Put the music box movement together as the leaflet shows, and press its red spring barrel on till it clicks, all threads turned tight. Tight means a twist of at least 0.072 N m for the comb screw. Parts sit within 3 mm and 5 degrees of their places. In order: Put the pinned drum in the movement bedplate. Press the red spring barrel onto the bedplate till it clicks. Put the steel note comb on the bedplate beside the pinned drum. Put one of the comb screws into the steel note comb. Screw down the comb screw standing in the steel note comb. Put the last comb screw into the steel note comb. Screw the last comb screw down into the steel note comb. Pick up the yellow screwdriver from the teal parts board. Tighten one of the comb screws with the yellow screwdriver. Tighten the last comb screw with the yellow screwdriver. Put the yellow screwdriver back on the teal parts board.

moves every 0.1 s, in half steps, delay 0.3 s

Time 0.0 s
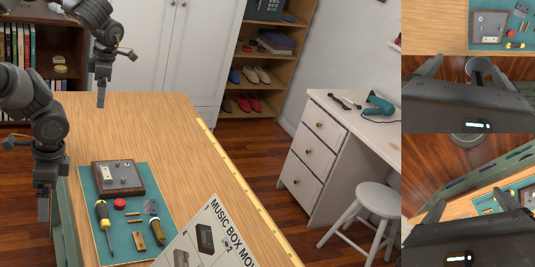C530 R443676441500600500485500599110e412570393 L451660548500600500515500401110e390585563

hold
B502500504
B506500516
B513500532
L501502506 B519501547
R503502506 L501504508 B524501560
B527502568
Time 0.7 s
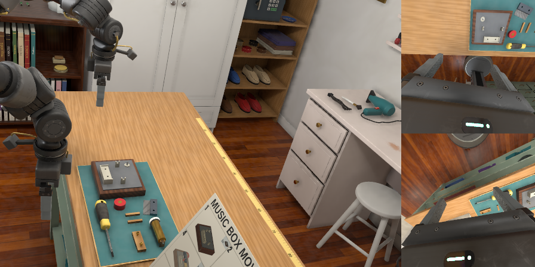C530 R444676443500600500482500598110e414570395 L449660551500600500518500402110e389585564

R500500504 B529502572
R498498502 L496498500 B530502574
B529502571
B527502565
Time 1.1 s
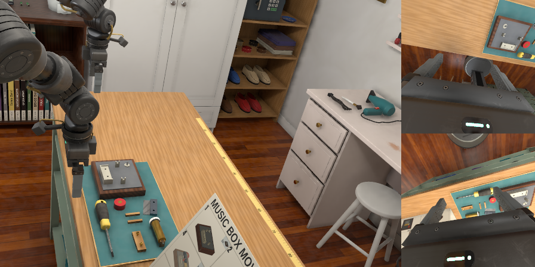C530 R453676467500600500465500594110e430570411 L439661574500600500535500406110e378585575

L500500500 B523501555
B517501542
R499498494 B511501528
L501496494
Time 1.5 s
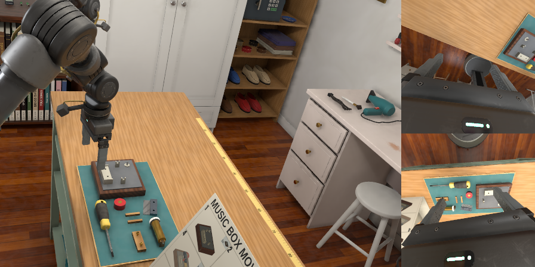C530 R458676495500600500447500585110e447570437 L423661597500600500553500415110e362585585

R499498492 L503496492
hold
hold
hold
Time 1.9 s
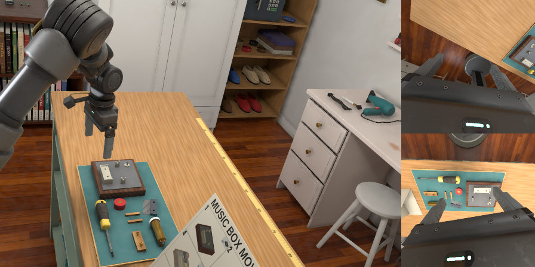C530 R458676504500600500441500581110e453570448 L417661603500600500559500419110e356585589

hold
hold
hold
hold
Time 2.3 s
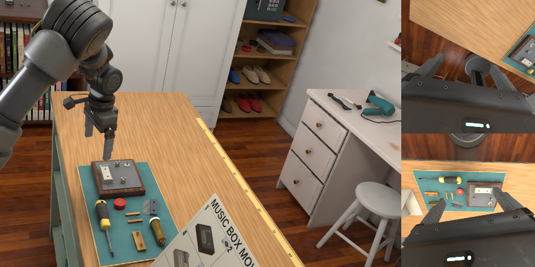C530 R459676504500600500442500581110e453570448 L418661603500600500559500419110e356585588

hold
hold
R506504497500508500460
R517510490500518500460e525514493
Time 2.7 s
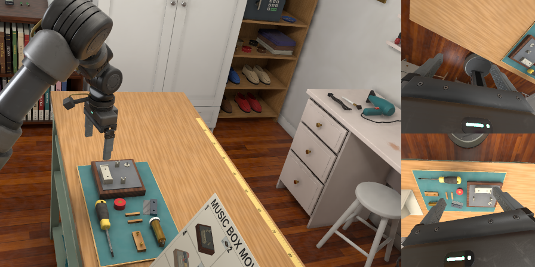C530 R459676503500600500442500581110e453570448 L417660603500600500559500419110e356585588

R534518481500534500460e552528481
R551528473500550500460e577546472
R572540463500570500460e599568460
R589550455500588500466e612590447
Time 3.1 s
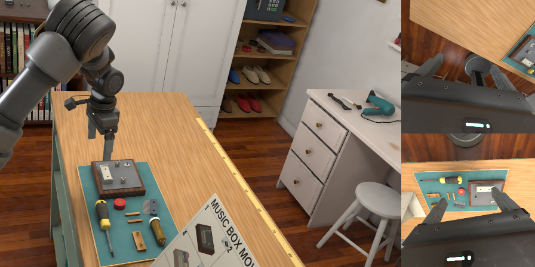C530 R461677503500600500448500586096e455571447 L417660603500600500559500419110e356585589

R602556448500602500500e611604439
R611560441500610500500e593598437
R613560441500612500500e575594439
R609560443500610498500e558584446
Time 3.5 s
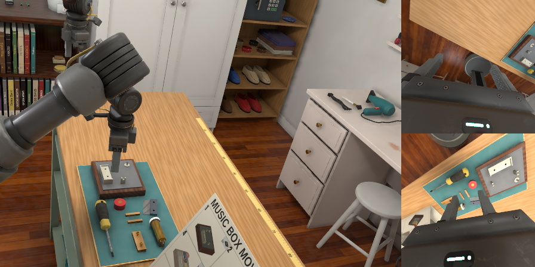C530 R476685495500600500498500600040e473584439 L417661603500600500559500419110e356585588

R598558450500600498500
R583552458500584498500
R564548468500564498500
R545544477500546498500
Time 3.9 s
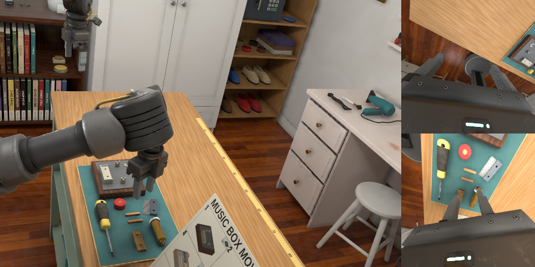C530 R500699482499600500574500568040e492606425 L417660603500600500559500419110e356584589

R525536489500526500500
R513526495500512500500
R504514500
hold
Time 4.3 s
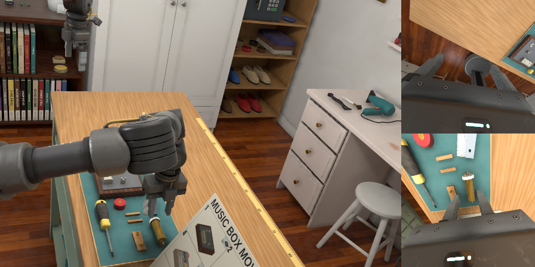C530 R510707477500600500592500539040e495613422 L417660603500600500559500419110e356585589

hold
hold
R500500500
hold
hold
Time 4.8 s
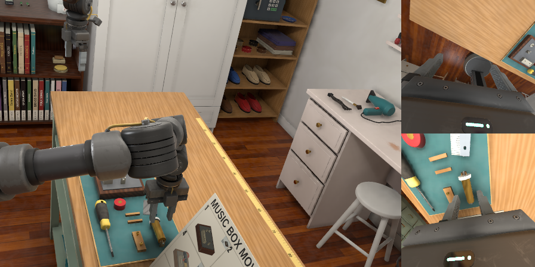C530 R511710477500600500593500536040e496616422 L417660603500600500559500419110e356585589

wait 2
R498512500
R498526498e510532499
R500546498
R502556498
R500548498
R498532500
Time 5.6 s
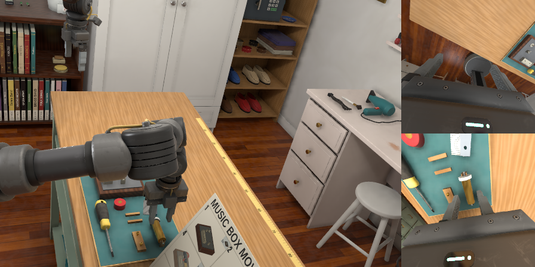C530 R511712477500600500593500536040e496618422 L417660603500600500559500419110e356584589

R498514500
hold
hold
R500500500500500500475
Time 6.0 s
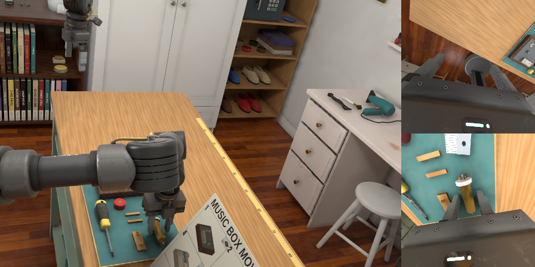C530 R511722476500600500593500536040e498625423 L418661603500600500559500419110e356584589

hold
hold
hold
hold
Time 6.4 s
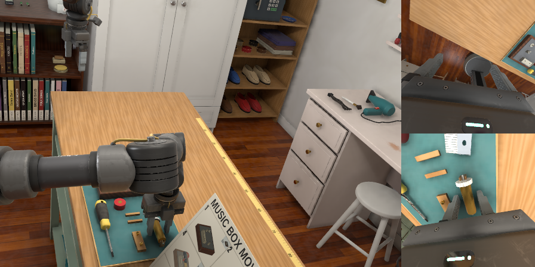C530 R511722476500600500593500536039e498625423 L417660603500600500559500419110e356584589

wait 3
R500484500500500500490
R500464500
R495438506
R491422513
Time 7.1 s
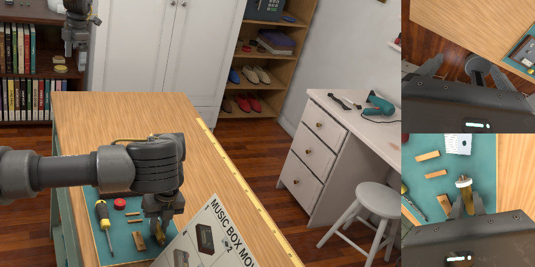C530 R511722476500600500593500536022e498625423 L417660603500600500559500419110e356584589

R479430530
R467452547
R453478569
R443492587
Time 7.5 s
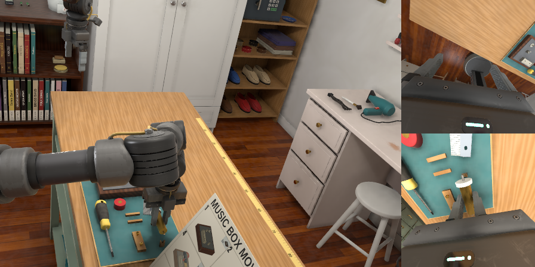C530 R510710478500600501593500536022e496617423 L417660603500600500559500419110e356584589

R431500601
R424500613e468498609
R419500618
R421500616
